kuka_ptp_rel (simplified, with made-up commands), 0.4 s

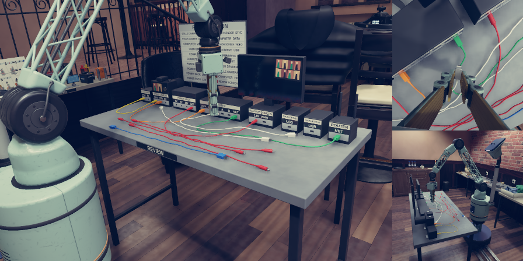R joints 5 32 113 0 35 37, 718 -56 74, 0 0 -100, -66 -75 0, 16. Torso joints 17. Base. Camera -251 -874 466, 67 65 -36, 67 -74 -8

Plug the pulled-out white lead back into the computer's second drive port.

PTP_REL {A1 0.60, A2 0.96, A3 -1.58, A4 0.32, A5 0.33, A6 -29.79}
GRIP(0.0)
